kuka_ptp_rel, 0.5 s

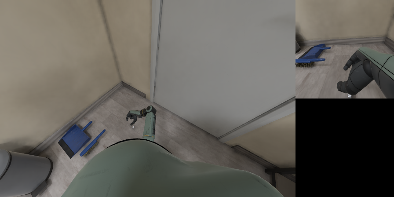R joints 26 12 74 52 -87 -38, 541 -2 176, -26 59 -77, 92 39 0, 26, tips 19 25 149, 19 88 150, 8 53 89, -13 48 80. Torso joints 76. Base. Head -20 52. Camera 101 -26 1050, 58 -21 -79, -34 -94 0

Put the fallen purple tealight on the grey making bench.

PTP_REL {A1 0.00, A2 -0.12, A3 1.00, A4 -0.02, A5 -0.54, A6 0.70}
SET_torso({t1 -39.4})
